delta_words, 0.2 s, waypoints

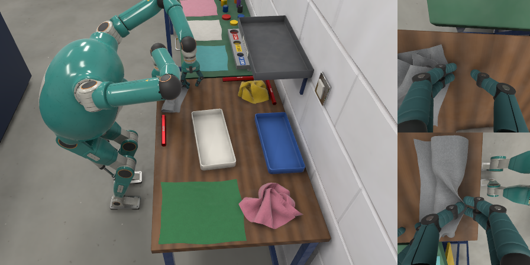R -183 1007 1194, 0 100 0, -100 0 -7, 0, tips 0 -7 144, 12 7 145, -12 6 145. L -41 1026 1281, 6 100 0, 100 -6 5, 27, tips 0 22 145, 12 -21 147, -12 -25 147. Base. Camera 1045, -1 74 68, 100 1 0

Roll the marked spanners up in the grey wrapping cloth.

R right 0 tipaway 0t500503499i500499499m500498499 L right 13 down 3 away 2 tipaway 0 close 2t500500500i500500500m500507499
